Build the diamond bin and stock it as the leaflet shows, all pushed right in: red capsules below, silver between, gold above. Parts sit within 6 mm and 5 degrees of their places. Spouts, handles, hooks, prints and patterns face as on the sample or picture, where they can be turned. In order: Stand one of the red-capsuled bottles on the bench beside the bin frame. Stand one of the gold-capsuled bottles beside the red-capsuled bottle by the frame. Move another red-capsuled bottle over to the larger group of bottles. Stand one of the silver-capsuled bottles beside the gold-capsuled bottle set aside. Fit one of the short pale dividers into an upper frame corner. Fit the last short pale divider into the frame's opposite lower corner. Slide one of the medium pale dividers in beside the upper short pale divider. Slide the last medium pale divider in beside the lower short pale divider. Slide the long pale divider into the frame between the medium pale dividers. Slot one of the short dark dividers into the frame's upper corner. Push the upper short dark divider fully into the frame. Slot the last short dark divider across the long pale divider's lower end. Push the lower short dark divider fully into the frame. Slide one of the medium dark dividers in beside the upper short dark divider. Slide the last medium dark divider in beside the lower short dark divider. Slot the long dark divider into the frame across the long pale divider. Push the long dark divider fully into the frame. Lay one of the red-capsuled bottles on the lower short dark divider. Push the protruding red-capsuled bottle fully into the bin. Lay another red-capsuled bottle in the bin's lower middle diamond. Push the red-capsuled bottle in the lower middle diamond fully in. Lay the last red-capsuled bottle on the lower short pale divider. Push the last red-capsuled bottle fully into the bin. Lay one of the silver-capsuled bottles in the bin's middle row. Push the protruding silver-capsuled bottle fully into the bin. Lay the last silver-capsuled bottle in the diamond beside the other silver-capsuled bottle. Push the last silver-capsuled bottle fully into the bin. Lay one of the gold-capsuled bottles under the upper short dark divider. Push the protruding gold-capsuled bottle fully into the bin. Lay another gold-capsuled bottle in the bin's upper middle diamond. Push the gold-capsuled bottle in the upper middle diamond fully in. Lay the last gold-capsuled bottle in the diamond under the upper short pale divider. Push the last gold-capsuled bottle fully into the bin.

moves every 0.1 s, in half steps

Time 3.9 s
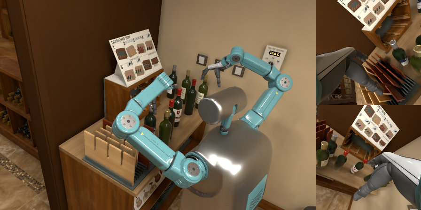C532 R589653562500600500431500572096t515488623i521606624m504606625e671633530 L499672509500600500569500428096t515512623i521394624m504394625e478646432

hold
R501494499 L501494499e499504504
R501482499e503482497 L501480499e497506511
R503466497e504464496 L501464499e498500516
R503452497501500501500e503452494 L501452499501500501500e504490516
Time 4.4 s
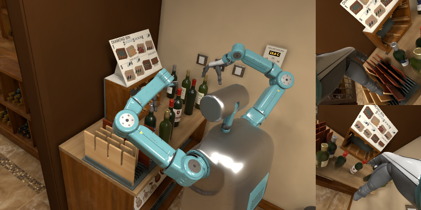C532 R589647561500600500430500572096t515488623i521606624m504606625e672629529 L499666509500600500569500428096t515512623i521394624m504394625e478646434

R501444499e499448493 L501446499e507484516
R500450500e497450494 L500452500e507480513
R499458501e500452494 L499458501e507478510
R499458501e500452494 L499458501e507478510
R499458501e499452496 L500458500e508480511
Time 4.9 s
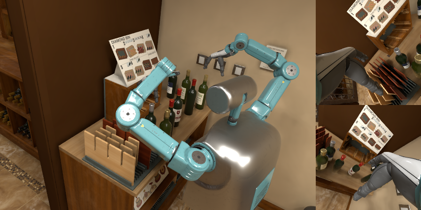C532 R589634561499600501431499572096t515488623i521606624m504606625e672615527 L499653509500600500569501428096t515512623i521394624m504394625e480640438

R499462501e499456499 L499464501e507484513
R497474503499500499500e501460501 L497476503499500499500e506492511
Le503506511
R499500501
hold
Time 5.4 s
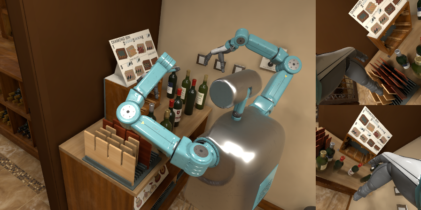C532 R589630562500600500431500572096t515488623i521606624m504606625e672607527 L499649509500600500569500428096t515512623i521394624m504394625e481640440

hold
hold
hold
B508498502
B522495506
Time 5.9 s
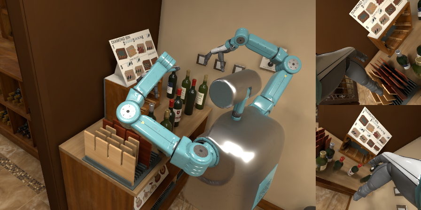C532 R588629563500600500430500572096t515488623i521606624m504606625e671607529 L498648510500600500570500428096t515512623i521394624m504394625e480639441

B537493510
B547491512
B550490513
B546491512
B536493509
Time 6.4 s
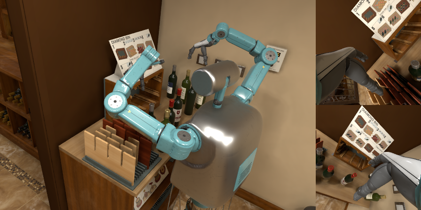C532 R567630585500600500427500568096t515488623i521606624m504606625e653607552 L479649528500600500573499431096t515512623i521394624m504394625e466639456

B522496506
hold
hold
hold
hold
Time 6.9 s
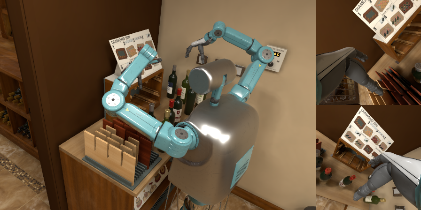C532 R565629586500600500427500568096t515488623i521606624m504606625e649607557 L478649529500600500573500432096t515512623i521394624m504394625e463639460

hold
hold
hold
L521510507499508501500t500499500i500501500m500502500e503490500
L544524519499518504500t500497501i500502501m500501500e506478497
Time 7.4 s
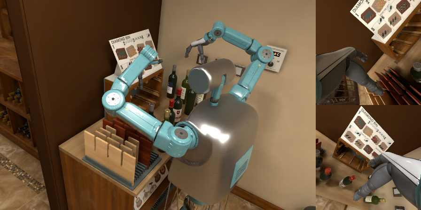C532 R564629587500600500427500568096t515488623i521606624m504606625e649607557 L480651531499600499570500429096t515511623i521395624m504395625e463639460

L566536531499526504500t500485504i500510503m500506501e510472502
L582542535499532504500t500498501i500502501m500503500e515480516
L586542536498536507500e519498534
L586544536498538507500e521514544
L583540536498538507500e524512544
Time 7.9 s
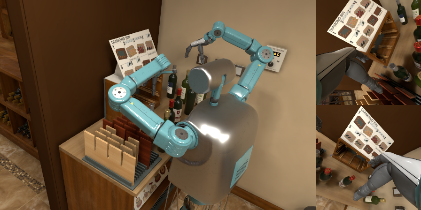C532 R564629587500600500427500568096t515488623i521606624m504606625e649607557 L502662540493600498545502411095t515508624i521398625m504398625e468636466

L580536536500538508500
L576532535500538508500
L570528532501538507500
L565522532501538507500
L562520532503536509500
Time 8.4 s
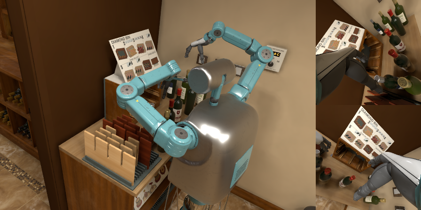C532 R564629587500600500427500568096t515488623i521606624m504606625e649607557 L521669550485599503510504401095t515508624i521398625m504398625e475639477

L560524530503536511500
L559530526503536514500
L559538523504534516500
L558548519504532518500
L558558516505530523500
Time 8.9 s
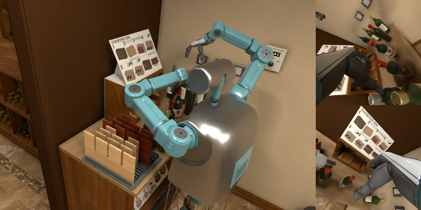C532 R564629587500600500427500568096t515488623i521606624m504606625e649607557 L536680556471595512478506403095t515508624i521398625m504398625e483643486

L558566513505528526500
L556574509505524528500
L554580506507522530500
L547586505507520530500e545546532
L535588505507516527500e541574527
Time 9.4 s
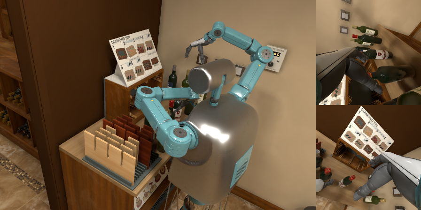C532 R564629587500600500427500568096t515488623i521606624m504606625e649607557 L549701559451583525457501410095t515508624i521398625m504398625e495650495

L515576507505512520500e522578514
L497556508504506510500e504562501
L493530507e497536497
L497508503500500500500
L500500500
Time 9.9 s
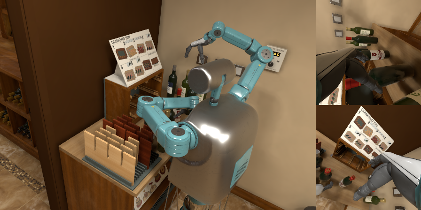C532 R564629587500600500427500568096t515488623i521606624m504606625e649607557 L550711561446579529453500412095t515508624i521398625m504398625e498664496

hold
hold
L489514506e492522494
L479530512e486544489
L473538515e486554486
L472540514e489556483
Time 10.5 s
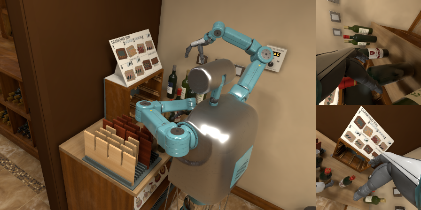C532 R564629587500600500427500568096t515488623i521606624m504606625e649608557 L546716563446579529453500412095t515508624i521398625m504398625e496671494

L472540514e489554480
L473540515e492550480
L473538515e493548479
L477532511500502500500e496544482
L486520505e497526489
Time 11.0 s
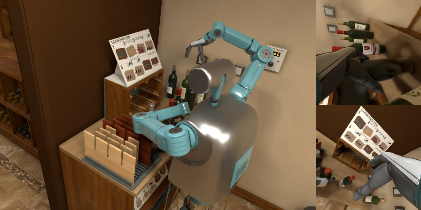C532 R564629587500600500427500568096t515488623i521606624m504606625e649607557 L539726567446579529453500412095t515508624i521398625m504398625e494684489

hold
hold
hold
hold
Lt500497500i500501500m500503500
Lt500495500i500503500m500505500
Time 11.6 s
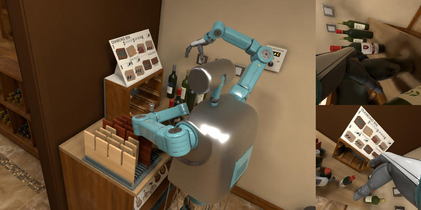C532 R564629587500600500427500568096t515488623i521606624m504606625e649607557 L538727567446579529452500412094t515508624i521399626m504399625e494685489

Li500504500m500505500
Li500504500m500505500
Li500504500m500505500
Lt500499499i500504500m500505500
Lt500496500i500504500m500505500
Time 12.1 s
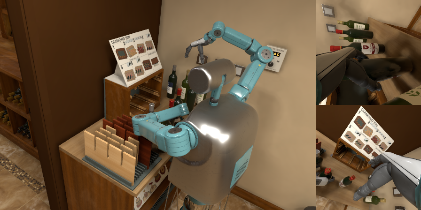C532 R564629587500600500427500568096t515488623i521606624m504606625e649607557 L538727567446579529452500412081t515502624i521406626m504407625e494685489

Lt500495500i500504500m500505500
Lt500495500i500504500m500505500
Lt500496500i500504500m499500500
L500500500t500496500i500499500m500499500
Lt500496500m500499500
Lt500494500i500504500m500503500
Lt501477499i500516500m500509499
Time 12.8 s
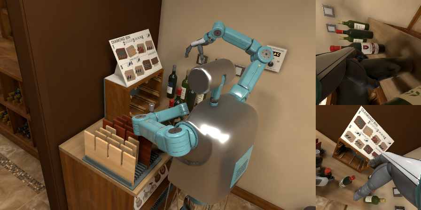C532 R564629587500600500427500568096t515488623i521606624m504606625e649607557 L538727567446579529452500412070t516495624i521409626m504410625e494685489

Lt502462494i499527498m500515498
Lt503456491i499529497m500516498
Lt503455490i499530496m501516498
Lm501517498
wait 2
L500480500
L499460501500498500500
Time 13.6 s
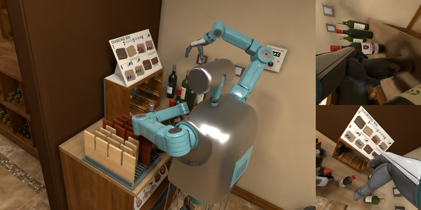C532 R564630587500600500427500568096t515488623i521606624m504606625e649607557 L538725567446580528453499412067t518493625i522411626m504412626e493685489

L494436506503496500500
L490420504503492500500
L477414508501486501500t498455489e497454514
L466416514500480500500e494428517
L460416516500478500500e491408514
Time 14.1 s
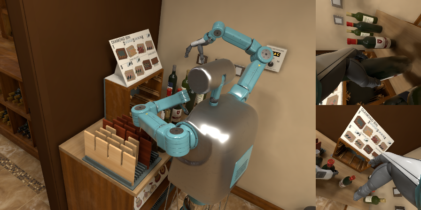C532 R564629587500600500427500568096t515488623i521606624m504606625e649607557 L531706569443579521464500407067t519493625i522411626m504412626e492674492

L459416518501478501500e493404510
L459418518501478501500e501410507
L457418516500476500500e504414501
L457416516501476499500t497456489m500516497e507424499
L456418515501478501500e510428496
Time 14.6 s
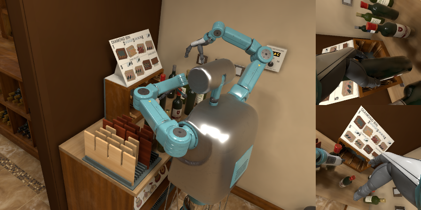C532 R564630587500600500427500568096t515488623i521606624m504606625e649607557 L519686574440580509485500401067t518493625i522411626m504412626e493651494

L453418515501482501500e509432494
L449420511501486501500e504436487
L443426505501490501500e496442482
L435430499e482456476
L431440492500504500500
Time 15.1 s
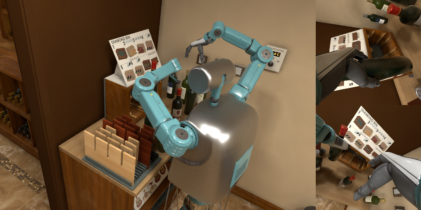C532 R564629587500600500427500568096t515488623i521606624m504606625e649607557 L503667575439579504494500400067t517493625i522411626m504412626e492636490

L425450484500512500500
L425464478500522500500
L427476471501528501500
L435488468501530501500
L442494470500530500500
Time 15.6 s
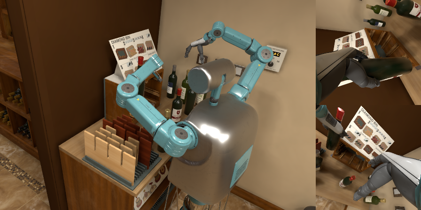C532 R564629587500600500427500568096t515488623i521606624m504606625e649607557 L484662569441579518471500404067t517493625i522411626m504412626e475637476

L444498471500530500500
L442500472500530500500
L437508472500530500500
L431516475500528500500
L427530482500522500500
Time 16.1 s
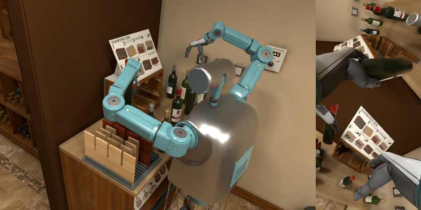C532 R564629587500600500427500568096t515488623i521606624m504606625e649607557 L466666563448579533447500415067t517493625i522411626m504412626e463646462

L431540492500516500500
L439552501499510501500t498456489m501516497
L446558508501502501500
L453562515501496501500
L457564519500490500500
